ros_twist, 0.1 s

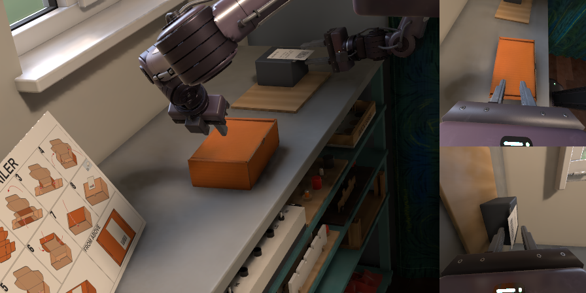R 484 -470 89, 98 -5 -18, 18 1 98, 36. L 453 102 132, 10 -63 -77, -99 -15 0, 30. Base. Camera -320 1284 774, 49 -76 -44, -87 -48 -14

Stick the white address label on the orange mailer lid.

right_twist: {linear: {x: -0.010, y: -0.005, z: 0.000}, angular: {x: 0.00, y: 0.00, z: 0.00}}
right_gripper: {position: 0.000}
left_twist: {linear: {x: 0.000, y: 0.000, z: 0.000}, angular: {x: 0.00, y: 0.00, z: 0.00}}
left_gripper: {position: 0.030}
cmd_vel: {linear: {x: 0.000, y: 0.000}, angular: {z: 0.00}}
